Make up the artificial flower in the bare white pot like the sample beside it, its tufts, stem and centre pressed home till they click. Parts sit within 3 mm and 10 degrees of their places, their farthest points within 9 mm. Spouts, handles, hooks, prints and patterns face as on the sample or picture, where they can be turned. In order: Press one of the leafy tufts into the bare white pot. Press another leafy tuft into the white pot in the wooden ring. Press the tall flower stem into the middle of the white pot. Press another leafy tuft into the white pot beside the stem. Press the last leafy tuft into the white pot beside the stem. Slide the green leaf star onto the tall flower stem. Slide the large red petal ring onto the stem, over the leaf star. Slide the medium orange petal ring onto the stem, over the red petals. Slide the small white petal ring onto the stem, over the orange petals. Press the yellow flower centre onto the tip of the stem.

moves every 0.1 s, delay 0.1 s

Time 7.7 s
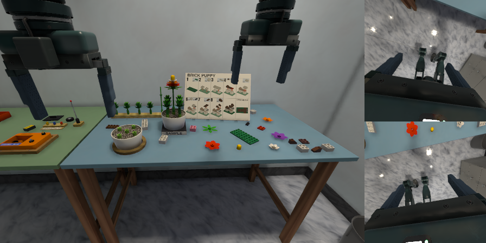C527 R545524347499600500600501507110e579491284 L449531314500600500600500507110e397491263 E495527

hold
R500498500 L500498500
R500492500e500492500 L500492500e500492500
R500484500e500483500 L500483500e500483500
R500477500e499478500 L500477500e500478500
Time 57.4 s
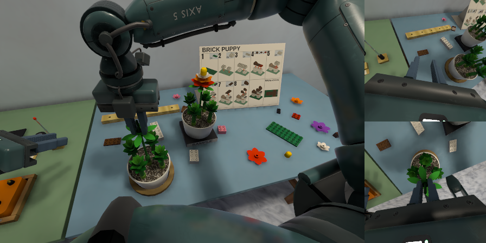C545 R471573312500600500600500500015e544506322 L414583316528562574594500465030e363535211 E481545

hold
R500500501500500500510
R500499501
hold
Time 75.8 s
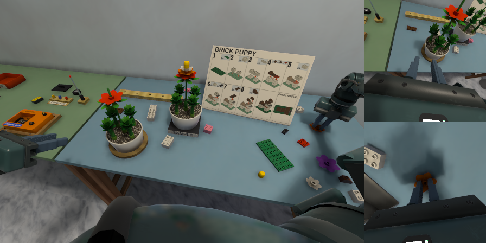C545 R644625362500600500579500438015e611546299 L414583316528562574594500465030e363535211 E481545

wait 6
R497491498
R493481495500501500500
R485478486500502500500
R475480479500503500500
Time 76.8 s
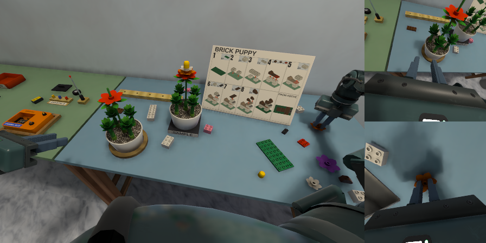C545 R642621361500600500579500438015e614544295 L414583316528562574594500465030e363535211 E481545

R466481476500504500500
R459480475500504501500
R454480477499503501500
R452481481499503501500e505505479
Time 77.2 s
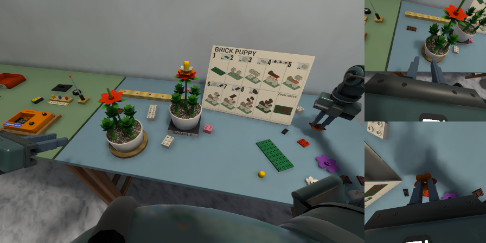C545 R629612352500600501575500434015e622542278 L414583316528562574594500465030e363535211 E481545

R450481484499503501500e503505488
R449481486499503501500e502503493
R449482489
R448482491499502500500
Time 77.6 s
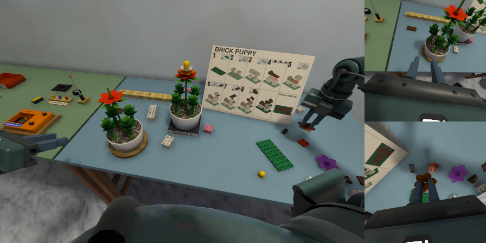C545 R608604345500600501572500431015e624544271 L414583316528562574594500465030e363535211 E481545

R447482493
R447482494500501501500
R448483496500501501500
R448483498499502501500
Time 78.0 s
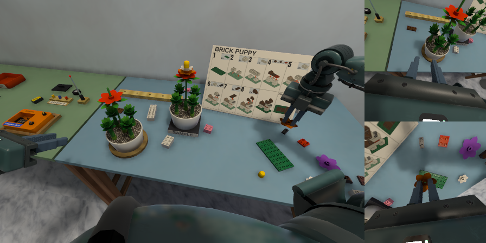C545 R586595342501600501571500429015e623542277 L414583316528562574594500465030e363535211 E481545

R448483499
R447483499500501501500
R448484499
R448484500500501500500e477485535
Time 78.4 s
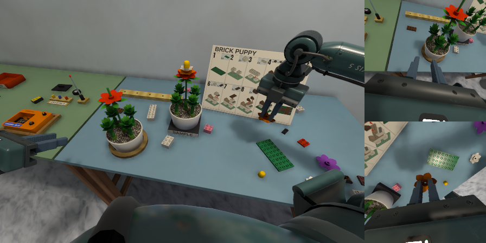C545 R564588341500600500569500428015e617539289 L414583316528562574594500465030e363535211 E481545

R448484501500502500500e472481536
R447483501500502501500
R448484501500502501500
R448485501
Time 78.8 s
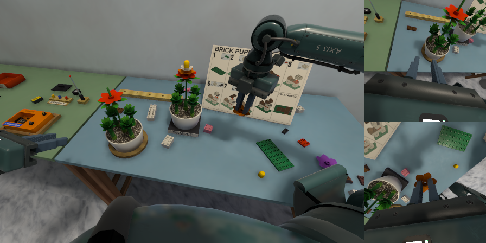C545 R544582342501600500568500427015e606532305 L414583316528562574594500465030e363535211 E481545

R447486501500502500500
R447485501e458483526
R447485502500502501500e457483522
R448486502500502501500
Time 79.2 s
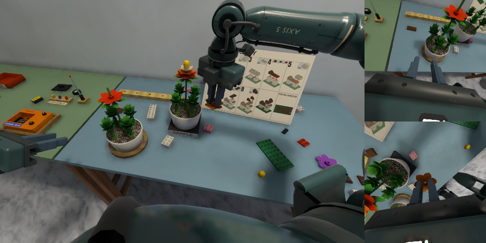C545 R519574342501600500566499425015e589525318 L414583316528562574594500465030e363535211 E481545

R448486502500502500500
R447486502500502500500
R447486503501502501500
R447487503501502501500
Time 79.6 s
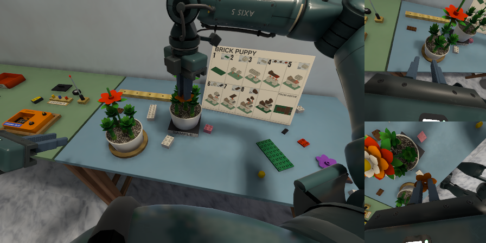C545 R496568344501600499563499423015e568520325 L414583316528562574594500465030e363535211 E481545

R447487503500503501500
R447487503500503500500e447490497
R449487503501502500500
R450487503501502500500
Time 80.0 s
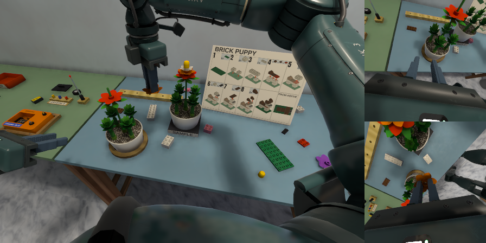C545 R473563345500600499560499420015e545516327 L414583316528562574594500465030e363535211 E481545

R458490503501502501500
R469493503
R483496502500501501500
hold
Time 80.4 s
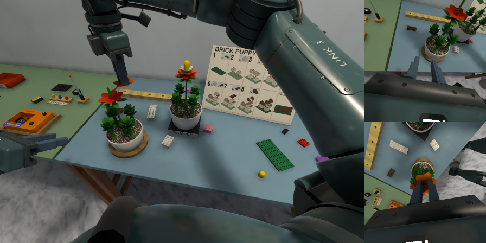C545 R455558346500600500558500419015e526515323 L414583316528562574594500465030e363535211 E481545

hold
hold
hold
hold
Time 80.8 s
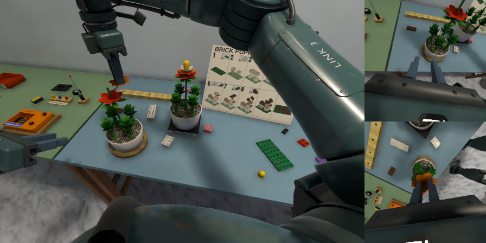C545 R454558346499600500558500418015e524515322 L414583316528562574594500465030e363535211 E481545

R493500500
R486499499
R480499498
R479500498
